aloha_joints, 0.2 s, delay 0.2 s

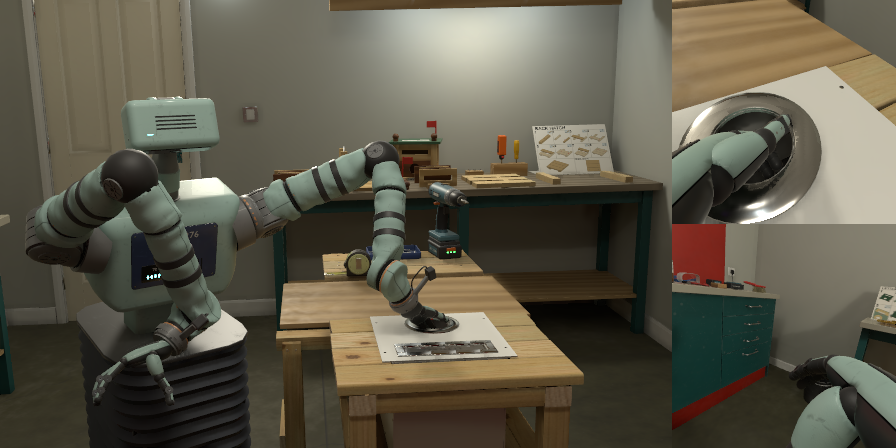R joints 139 17 -135 123 -112 100 20, 432 -188 829, 58 -33 -75, -29 -94 19, 81, tips 13 -19 99, 18 97 99, 3 98 101. L joints -45 134 23 117 88 -72 -114, 436 486 780, 64 28 -72, 72 -55 43, 0, tips 55 -79 68, 19 -67 88, 4 -71 93. Torso joints 139. Base. Camera 1513 -465 1337, -83 53 -20, 54 84 -3
[-0.793, 2.332, 0.409, 2.051, 1.528, -1.263, -1.990, 0.00, 0.055, -0.079, 0.068, 0.019, -0.067, 0.088, 0.004, -0.071, 0.093, 2.419, 0.297, -2.351, 2.149, -1.956, 1.739, 0.341, 1.00, 0.013, -0.019, 0.099, 0.018, 0.097, 0.099, 0.003, 0.098, 0.101, 0.139, 0.000, 0.000, 0.000]

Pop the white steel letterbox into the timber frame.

[-0.610, 2.226, 0.357, 2.104, 1.623, -1.389, -2.060, 0.00, 0.054, -0.081, 0.067, 0.019, -0.067, 0.088, 0.004, -0.071, 0.094, 2.420, 0.298, -2.351, 2.150, -1.956, 1.739, 0.341, 1.00, 0.012, -0.019, 0.099, 0.018, 0.097, 0.099, 0.003, 0.099, 0.101, 0.139, 0.000, 0.000, 0.000]
